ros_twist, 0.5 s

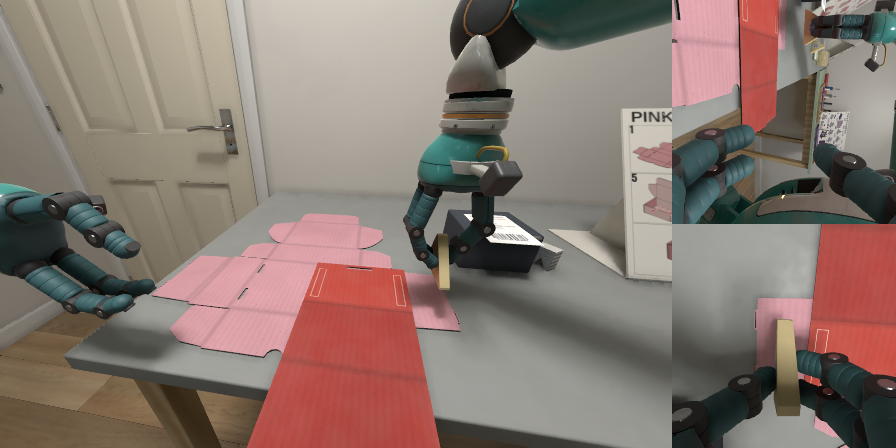R 474 43 889, 1 1 -100, -45 89 0, 7, tips 0 -12 145, 12 13 146, -12 11 147. L 245 301 919, 31 -90 -31, 10 -29 95, 40, tips 0 29 145, 12 -28 147, -12 -29 146. Base. Head 28 25. Camera 188 44 1048, 80 43 -42, 48 -88 0

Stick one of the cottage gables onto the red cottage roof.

right_twist: {linear: {x: -0.049, y: 0.217, z: -0.015}, angular: {x: -0.01, y: 0.00, z: -0.14}}
right_gripper: {position: 0.000}
right_thumb: {thumb_x: 0.000, thumb_y: 0.000, thumb_z: 0.000}
right_index: {index_x: 0.000, index_y: 0.000, index_z: 0.000}
right_middle: {middle_x: 0.000, middle_y: 0.000, middle_z: 0.000}
left_twist: {linear: {x: 0.000, y: 0.000, z: 0.000}, angular: {x: 0.00, y: 0.00, z: 0.00}}
left_gripper: {position: 0.041}
left_thumb: {thumb_x: 0.000, thumb_y: 0.000, thumb_z: 0.000}
left_index: {index_x: 0.000, index_y: 0.000, index_z: 0.000}
left_middle: {middle_x: 0.000, middle_y: 0.000, middle_z: 0.000}
cmd_vel: {linear: {x: 0.000, y: 0.000}, angular: {z: 0.000}}
head: {pan: 0.00, tilt: 0.00}
